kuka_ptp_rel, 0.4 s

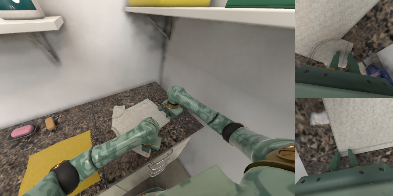R joints 31 39 -29 102 95 -130 -29, 440 -297 431, 0 1 -100, 95 30 0, 26. L joints 48 -4 -78 96 82 -127 93, 317 -105 431, 10 -7 -99, -63 -78 -1, 26. Torso joints 381. Base. Head -20 43. Camera 129 -29 966, 69 -25 -68, -34 -94 0

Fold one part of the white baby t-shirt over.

R: PTP_REL {A1 -0.15, A2 -0.27, A3 0.07, A4 -0.41, A5 -0.63, A6 0.40, A7 -0.57}
L: PTP_REL {A1 -0.26, A2 0.03, A3 -0.03, A4 -0.38, A5 -0.67, A6 0.59, A7 -0.66}
